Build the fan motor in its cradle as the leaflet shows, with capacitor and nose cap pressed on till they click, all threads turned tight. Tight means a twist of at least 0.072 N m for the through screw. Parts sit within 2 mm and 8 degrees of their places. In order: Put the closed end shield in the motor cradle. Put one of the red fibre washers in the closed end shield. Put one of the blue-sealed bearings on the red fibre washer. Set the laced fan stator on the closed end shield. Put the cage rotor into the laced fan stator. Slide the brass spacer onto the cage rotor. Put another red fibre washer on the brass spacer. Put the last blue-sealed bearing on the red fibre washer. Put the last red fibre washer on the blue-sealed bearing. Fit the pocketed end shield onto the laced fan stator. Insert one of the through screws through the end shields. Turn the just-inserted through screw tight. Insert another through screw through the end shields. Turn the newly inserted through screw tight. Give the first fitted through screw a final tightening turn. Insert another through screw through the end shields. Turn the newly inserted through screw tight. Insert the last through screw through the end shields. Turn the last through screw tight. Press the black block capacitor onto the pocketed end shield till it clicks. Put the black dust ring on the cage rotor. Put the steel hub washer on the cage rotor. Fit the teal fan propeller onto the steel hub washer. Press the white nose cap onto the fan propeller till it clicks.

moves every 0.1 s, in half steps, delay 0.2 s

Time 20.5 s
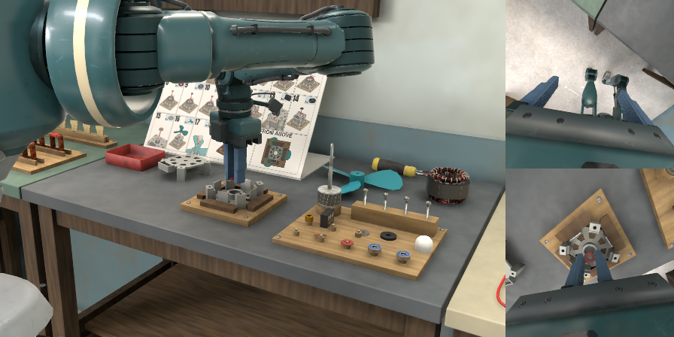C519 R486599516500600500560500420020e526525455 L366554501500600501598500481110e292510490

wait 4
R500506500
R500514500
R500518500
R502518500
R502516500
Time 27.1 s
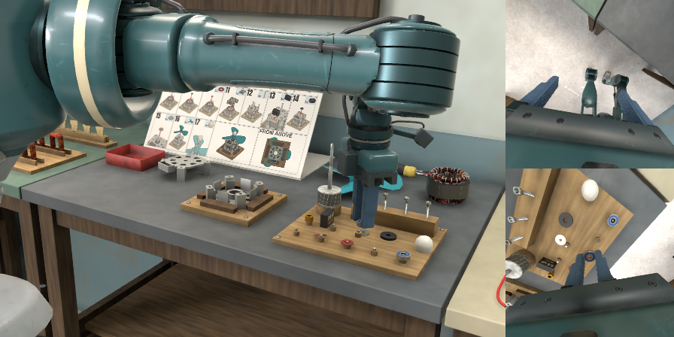C519 R538596465500600500525500403021e533525391 L366554501500600501598500481110e292510490

R412480592500500500500
R410488590e513492609
R410494592e501486615 Le500498500
R412498592e492486617
R412502592
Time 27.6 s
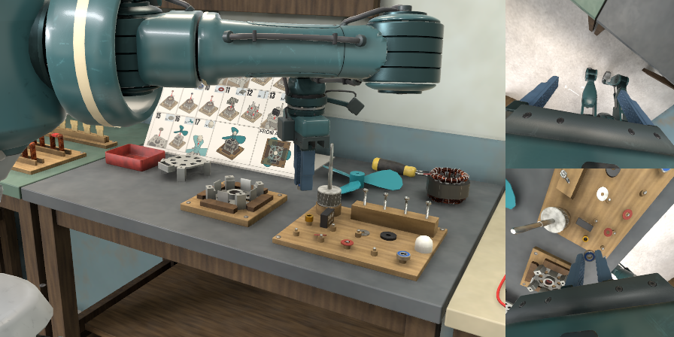C519 R514590488500600499525499403021e537524415 L366553501500600501598500481110e292509490

R413510588
R415516585
R428526571
R448532555
R472534529502500498500
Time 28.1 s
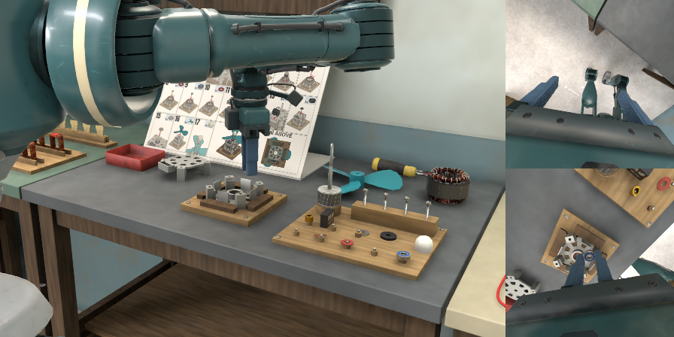C519 R491592511500600499525499403021e530522446 L366554501500600501598500481110e292509490

R490528508
R500516500
hold
hold
hold
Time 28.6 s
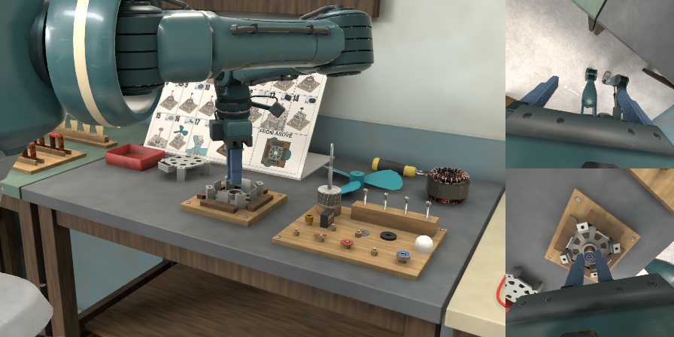C519 R486599516500600500525500403021e525525455 L366554501500600501598500481110e292509490

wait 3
R500506500
R500514500
R500520500
R500520500
R500516500e497500505
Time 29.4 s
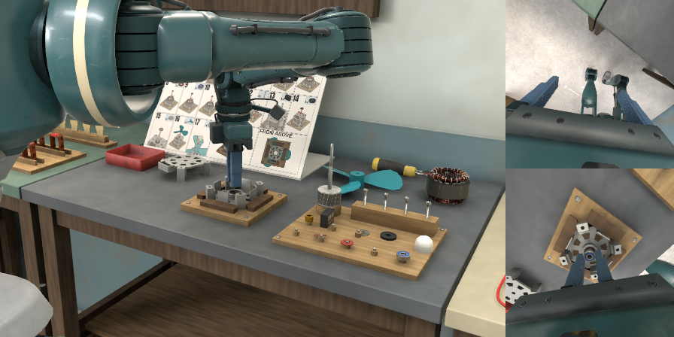C519 R486601516500600500525500403021e525526455 L366554501500600501598500481110e292510490

R500514500
R500508500
hold
hold
R500500500500500500510
